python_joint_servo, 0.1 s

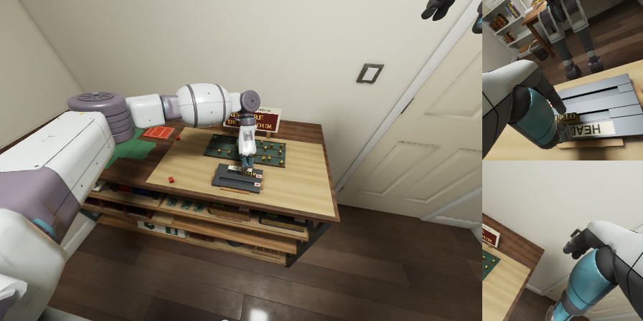R joints 113 56 -55 108 -102 105 -134, 631 -290 583, 0 0 -100, 100 0 0, 119, tips 21 -14 152, 30 130 154, 6 130 155. L joints 94 32 -93 83 116 -93 -110, 629 99 80, 0 1 -100, 94 35 0, 10, tips 21 -37 153, 23 -80 155, 9 -54 93. Torso joints 532. Base. Head 12 47. Camera 152 16 627, 66 14 -74, 20 -98 0
right.servo_j([1.976, 0.982, -0.957, 1.890, -1.775, 1.824, -2.346])
right.gripper.move(0.119)
right.move_thumb(0.021, -0.014, 0.152)
right.move_index(0.030, 0.130, 0.154)
right.move_middle(0.006, 0.130, 0.155)
left.servo_j([1.640, 0.563, -1.619, 1.451, 2.032, -1.626, -1.915])
left.gripper.move(0.010)
left.move_thumb(0.021, -0.037, 0.153)
left.move_index(0.023, -0.080, 0.155)
left.move_middle(0.009, -0.054, 0.093)
torso.move(0.532)
base.move(0.000, 0.000, 0.000)
head.move(0.203, 0.826)

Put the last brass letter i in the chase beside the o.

right.servo_j([1.981, 0.982, -0.954, 1.891, -1.774, 1.828, -2.345])
left.servo_j([1.636, 0.607, -1.600, 1.446, 2.073, -1.465, -1.687])
left.move_thumb(0.021, -0.036, 0.153)
left.move_index(0.023, -0.079, 0.154)
torso.move(0.531)
